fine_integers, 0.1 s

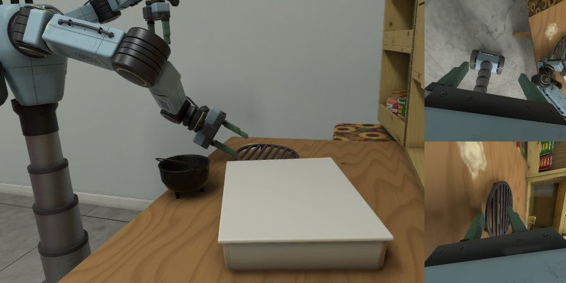R 471 -416 965, 68 -49 -54, 45 -31 84, 50. L 420 -44 1269, 0 0 -100, 0 -100 0, 110. Camera -91 -1210 1248, 49 83 -27, 85 -53 -7
47092,-41555,96484,19500,10140,5428,5010,41960,-4408,126878,-31414,-3,4,11000

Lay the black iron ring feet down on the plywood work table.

45797,-40552,96383,20420,10579,5061,4988,41943,-4389,126886,-31416,-3,2,11000
